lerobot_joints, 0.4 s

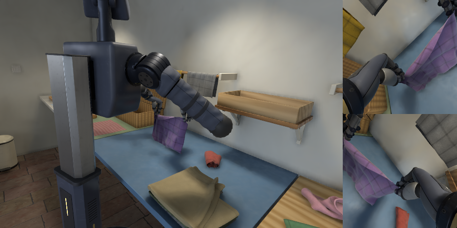R joints 33 45 -50 129 20 -83 53, 481 -159 221, 13 -2 -99, 98 14 13, 0, tips 16 39 125, 23 51 126, 4 49 125, -12 47 121, -28 49 109. L joints 56 40 -75 117 28 -67 53, 516 71 206, 13 -1 -99, -90 41 -13, 0, tips 13 -38 125, 20 -49 125, 4 -49 126, -12 -47 122, -28 -49 109. Torso joints 816. Base. Camera -486 -649 556, 82 50 -27, 53 -84 5
{"right_j1.pos": 33.3, "right_j2.pos": 45.4, "right_j3.pos": -49.8, "right_j4.pos": 129.3, "right_j5.pos": 20.0, "right_j6.pos": -82.6, "right_j7.pos": 53.1, "right_grip.pos": 0, "right_thumb_x.pos": 16.0, "right_thumb_y.pos": 38.8, "right_thumb_z.pos": 124.8, "right_index_x.pos": 23.3, "right_index_y.pos": 50.8, "right_index_z.pos": 125.9, "right_middle_x.pos": 4.1, "right_middle_y.pos": 48.8, "right_middle_z.pos": 125.4, "right_ring_x.pos": -12.1, "right_ring_y.pos": 47.0, "right_ring_z.pos": 121.4, "right_little_x.pos": -27.9, "right_little_y.pos": 49.1, "right_little_z.pos": 109.2, "left_j1.pos": 55.9, "left_j2.pos": 39.7, "left_j3.pos": -75.1, "left_j4.pos": 116.9, "left_j5.pos": 27.6, "left_j6.pos": -67.4, "left_j7.pos": 53.4, "left_grip.pos": 0, "left_thumb_x.pos": 13.1, "left_thumb_y.pos": -37.8, "left_thumb_z.pos": 125.1, "left_index_x.pos": 19.6, "left_index_y.pos": -49.0, "left_index_z.pos": 125.1, "left_middle_x.pos": 4.2, "left_middle_y.pos": -49.3, "left_middle_z.pos": 125.8, "left_ring_x.pos": -12.3, "left_ring_y.pos": -46.7, "left_ring_z.pos": 121.8, "left_little_x.pos": -28.0, "left_little_y.pos": -48.9, "left_little_z.pos": 109.5, "t1.pos": 816.0, "forward.pos": 0.0, "left.pos": 0.0, "turn_left.pos": 0.0}

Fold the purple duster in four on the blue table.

{"right_j1.pos": 30.8, "right_j2.pos": 43.8, "right_j3.pos": -51.4, "right_j4.pos": 120.4, "right_j5.pos": 13.7, "right_j6.pos": -72.6, "right_j7.pos": 52.0, "right_grip.pos": 0, "right_thumb_x.pos": 17.7, "right_thumb_y.pos": 61.7, "right_thumb_z.pos": 115.4, "right_index_x.pos": 19.7, "right_index_y.pos": 36.6, "right_index_z.pos": 119.8, "right_middle_x.pos": 4.8, "right_middle_y.pos": 44.0, "right_middle_z.pos": 122.9, "right_ring_x.pos": -12.1, "right_ring_y.pos": 47.0, "right_ring_z.pos": 121.4, "right_little_x.pos": -27.8, "right_little_y.pos": 49.6, "right_little_z.pos": 109.1, "left_j1.pos": 52.5, "left_j2.pos": 36.5, "left_j3.pos": -76.0, "left_j4.pos": 107.2, "left_j5.pos": 21.2, "left_j6.pos": -59.0, "left_j7.pos": 52.5, "left_grip.pos": 0, "left_thumb_x.pos": 17.5, "left_thumb_y.pos": -60.8, "left_thumb_z.pos": 116.2, "left_index_x.pos": 19.4, "left_index_y.pos": -36.3, "left_index_z.pos": 120.1, "left_middle_x.pos": 4.7, "left_middle_y.pos": -43.3, "left_middle_z.pos": 122.8, "left_ring_x.pos": -12.3, "left_ring_y.pos": -47.4, "left_ring_z.pos": 121.7, "left_little_x.pos": -28.0, "left_little_y.pos": -48.8, "left_little_z.pos": 109.5, "t1.pos": 816.1, "forward.pos": 0.1, "left.pos": 0.0, "turn_left.pos": 0.0}
